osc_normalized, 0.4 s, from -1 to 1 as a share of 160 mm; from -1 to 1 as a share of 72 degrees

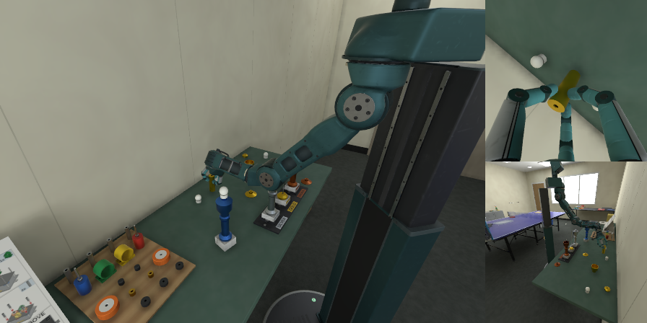R 400 -509 88, 19 -43 -88, 60 76 -24, 22, tips 0 -24 152, 10 6 148, -20 11 152. Base. Camera 463 454 697, -19 -86 -47, -98 21 1

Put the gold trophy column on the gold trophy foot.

[0.007, -0.003, 0.484, 0.000, 0.000, 0.000, 0.90, 0.000, 0.015, -0.007, -0.015, -0.014, -0.015, 0.019, -0.013, -0.019, 0.000, 0.000, 0.000]
